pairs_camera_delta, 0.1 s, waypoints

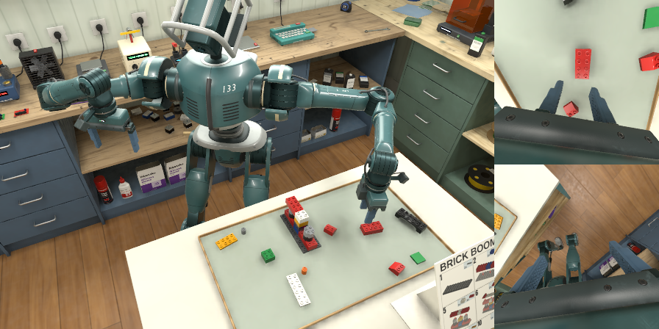R -385 -57 1054, 2 73 68, -98 -11 15, 110. L 369 149 1103, 1 73 68, 0 68 -73, 47. Base. Camera 958, -2 -73 -68

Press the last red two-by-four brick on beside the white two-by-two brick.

L: position x=+24 y=+15 z=+8 rotation rx=-0.1 ry=-5.8 rz=-6.1 | base forward=+0 left=+0 turn_left=+0.0
